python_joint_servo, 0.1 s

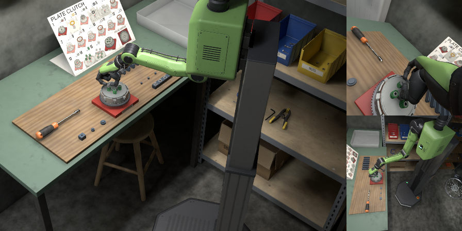R joints 2 7 98 -64 12, 503 -215 963, 0 0 -100, 98 -18 0, 4, tips 15 33 106, 22 60 108, 7 44 76, -10 41 68. Torso joints 931. Base. Camera -66 1304 2317, 13 -71 -69, -98 -21 4
arm.servo_j([0.042, 0.128, 1.702, -1.112, 0.216])
arm.gripper.move(0.004)
arm.move_thumb(0.015, 0.033, 0.106)
arm.move_index(0.022, 0.060, 0.108)
arm.move_middle(0.007, 0.044, 0.076)
arm.move_ring(-0.010, 0.041, 0.068)
torso.move(0.931)
base.move(0.000, 0.000, 0.000)

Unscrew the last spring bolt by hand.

arm.servo_j([0.042, 0.127, 1.703, -1.112, 0.215])
arm.gripper.move(0.002)
arm.move_thumb(0.018, 0.035, 0.104)
arm.move_index(0.019, 0.057, 0.106)
arm.move_ring(-0.010, 0.041, 0.067)
